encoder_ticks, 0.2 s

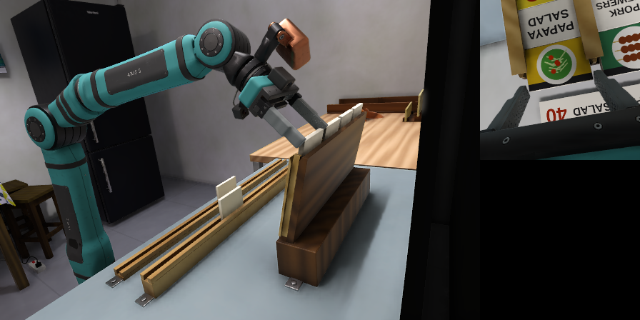R joints -18 -2 83 -11 54 15, 756 185 265, 72 7 -69, -10 100 -1, 92. Camera 980 -239 373, -65 70 -30, 76 65 -11
1847,2024,2998,1920,2657,2218,92

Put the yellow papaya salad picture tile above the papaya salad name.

1838,1991,3011,1916,2673,2224,92
